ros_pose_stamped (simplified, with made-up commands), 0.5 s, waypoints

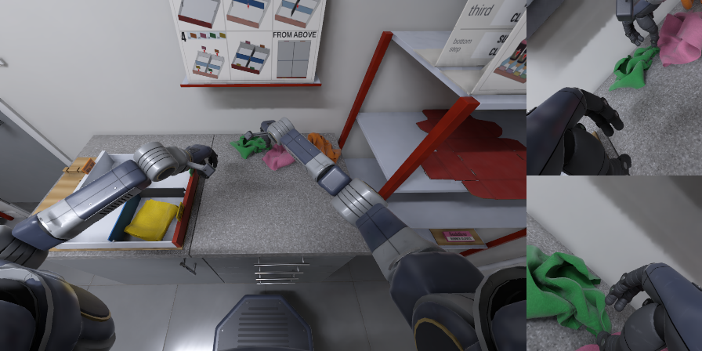R 740 -12 68, 23 5 -97, 96 19 23, 33, tips 15 23 124, 24 71 126, 6 71 126, -10 40 66, -21 39 60. L 526 182 130, 14 -4 -99, -96 26 -14, 30, tips 15 -25 124, 24 -69 125, 6 -70 125, -10 -40 66, -22 -39 59. Base. Head 0 52. Camera 110 1 635, 61 0 -79, 0 -100 0
right_pose: {position: {x: 0.7402, y: -0.0116, z: 0.0681}, orientation: {x: 0.632, y: 0.766, z: 0.090, w: 0.072}}
right_gripper: {position: 0.0327}
right_thumb: {thumb_x: 0.0147, thumb_y: 0.0230, thumb_z: 0.1244}
right_index: {index_x: 0.0240, index_y: 0.0705, index_z: 0.1256}
right_middle: {middle_x: 0.0064, middle_y: 0.0709, middle_z: 0.1258}
right_ring: {ring_x: -0.0100, ring_y: 0.0403, ring_z: 0.0661}
right_little: {little_x: -0.0214, little_y: 0.0392, little_z: 0.0597}
left_pose: {position: {x: 0.5258, y: 0.1820, z: 0.1304}, orientation: {x: -0.606, y: 0.793, z: -0.056, w: 0.043}}
left_gripper: {position: 0.0297}
left_thumb: {thumb_x: 0.0150, thumb_y: -0.0248, thumb_z: 0.1241}
left_index: {index_x: 0.0237, index_y: -0.0693, index_z: 0.1251}
left_middle: {middle_x: 0.0061, middle_y: -0.0697, middle_z: 0.1250}
left_ring: {ring_x: -0.0099, ring_y: -0.0400, ring_z: 0.0659}
left_little: {little_x: -0.0217, little_y: -0.0394, little_z: 0.0591}
base: {forward: 0.0000, left: 0.0000, turn_left: 0.000}
head: {pan: 0.000, tilt: 0.908}

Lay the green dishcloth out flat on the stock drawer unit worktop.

right_pose: {position: {x: 0.7591, y: -0.0141, z: 0.0365}, orientation: {x: 0.665, y: 0.744, z: 0.055, w: 0.049}}
right_gripper: {position: 0.0324}
right_thumb: {thumb_x: 0.0146, thumb_y: 0.0234, thumb_z: 0.1244}
right_index: {index_x: 0.0240, index_y: 0.0703, index_z: 0.1257}
right_middle: {middle_x: 0.0064, middle_y: 0.0708, middle_z: 0.1258}
right_ring: {ring_x: -0.0100, ring_y: 0.0403, ring_z: 0.0662}
right_little: {little_x: -0.0215, little_y: 0.0393, little_z: 0.0598}
left_pose: {position: {x: 0.5259, y: 0.1822, z: 0.1303}, orientation: {x: -0.606, y: 0.793, z: -0.057, w: 0.042}}
left_gripper: {position: 0.0299}
left_thumb: {thumb_x: 0.0151, thumb_y: -0.0245, thumb_z: 0.1241}
left_index: {index_x: 0.0237, index_y: -0.0693, index_z: 0.1250}
left_middle: {middle_x: 0.0061, middle_y: -0.0698, middle_z: 0.1249}
left_ring: {ring_x: -0.0099, ring_y: -0.0400, ring_z: 0.0660}
left_little: {little_x: -0.0211, little_y: -0.0389, little_z: 0.0591}
